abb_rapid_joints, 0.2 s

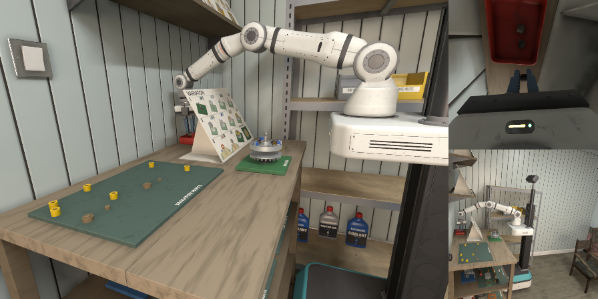R joints 6 69 50 -3 64 -107, 772 -82 915, -6 -4 -100, -98 -21 6, 13. Torso joints 603. Base. Camera 199 888 1117, 37 -89 -26, -93 -38 -2
MoveAbsJ [5.8,68.6,50.3,-2.7,64.1,-106.6], vmax, fine, tool0;
g_MoveTo 13.4;
Set_torso [602.9];
Set_base [0.0,0.0,0.0];

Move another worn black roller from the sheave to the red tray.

MoveAbsJ [8.7,69.6,48.7,-0.8,63.0,-111.9], vmax, fine, tool0;
g_MoveTo 11.4;
Set_base [-0.1,0.0,0.0];
